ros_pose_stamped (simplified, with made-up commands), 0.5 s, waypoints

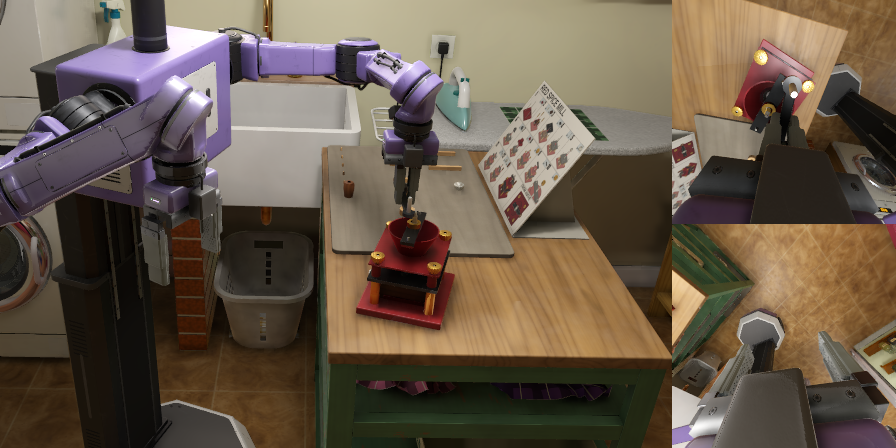R 351 -414 309, 0 0 -100, -21 -98 0, 94. L 544 48 236, -1 0 -100, -92 -40 1, 13. Base. Camera 823 -1181 851, -28 83 -48, 94 34 4
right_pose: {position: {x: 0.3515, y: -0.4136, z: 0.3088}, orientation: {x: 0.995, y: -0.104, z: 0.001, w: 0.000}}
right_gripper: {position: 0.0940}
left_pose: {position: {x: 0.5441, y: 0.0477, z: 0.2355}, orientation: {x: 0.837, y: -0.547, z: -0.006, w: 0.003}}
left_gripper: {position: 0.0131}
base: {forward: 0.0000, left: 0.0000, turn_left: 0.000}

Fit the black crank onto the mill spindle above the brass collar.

right_pose: {position: {x: 0.3512, y: -0.4133, z: 0.3091}, orientation: {x: 0.995, y: -0.104, z: 0.001, w: 0.000}}
left_pose: {position: {x: 0.5680, y: 0.0092, z: 0.2265}, orientation: {x: 0.730, y: -0.684, z: 0.000, w: 0.001}}
left_gripper: {position: 0.0000}
